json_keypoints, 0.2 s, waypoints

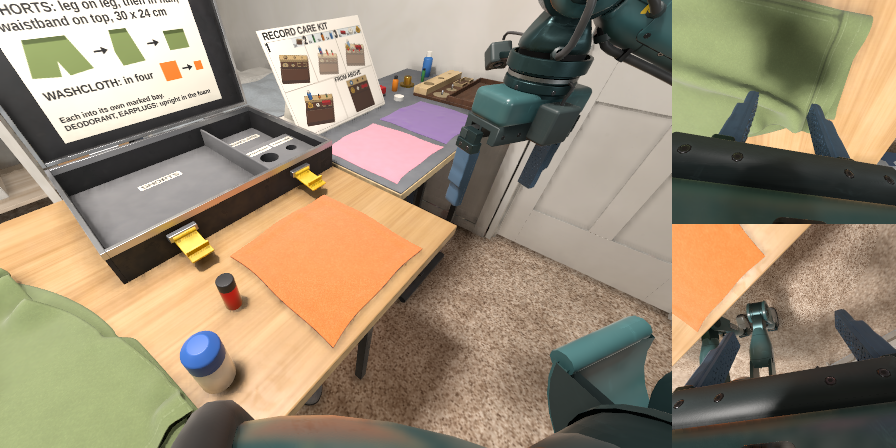R 335 -329 966, -1 1 -100, -1 -100 -1, 108. L 482 428 896, 0 0 -100, 93 36 0, 56. Base. Head -20 42. Camera 108 -29 1182, 70 -25 -67, -34 -94 0
{"right": {"points": [335.2, -329.7, 1085.7, 335.0, -264.6, 966.3, 334.0, -392.8, 965.2]}, "left": {"points": [482.0, 428.5, 1016.4, 517.2, 441.6, 896.2, 446.3, 414.4, 896.5]}, "base": [0.0, 0.0, 0.000], "head": [-0.349, 0.732]}

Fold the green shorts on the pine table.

{"right": {"points": [335.8, -329.6, 1086.0, 335.6, -264.4, 966.6, 334.0, -392.6, 965.4]}, "left": {"points": [522.6, 455.8, 983.3, 556.1, 472.8, 863.1, 488.3, 438.3, 863.5]}, "base": [0.0, 0.0, -0.001], "head": [-0.347, 0.732]}
